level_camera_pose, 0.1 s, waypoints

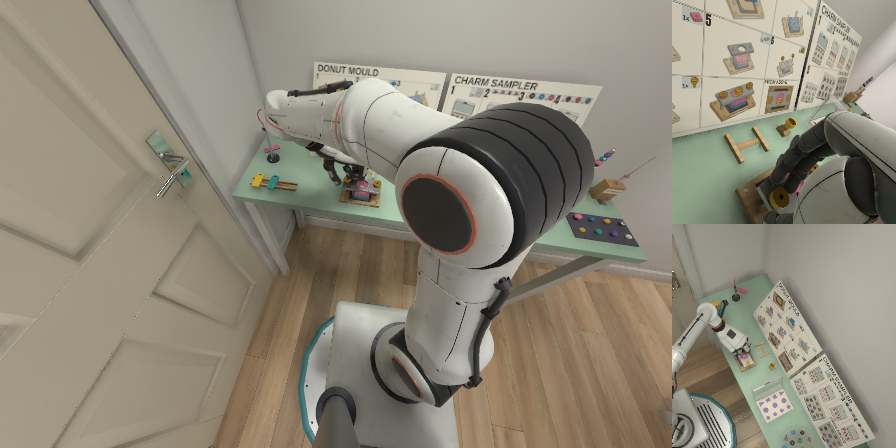R 33 512 517, 7 100 3, 94 -7 33, 33, tips 21 39 177, 34 93 178, 9 93 178, -14 57 94, -30 56 84. Base. Camera 584, 0 83 55, 100 0 0
R508628379507600503594493533033t500500500i500500500m500500500r500500500l500500500 B500500500

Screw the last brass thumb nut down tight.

R508628379507600503594493532016t500509500i500489500m500496499r500499499
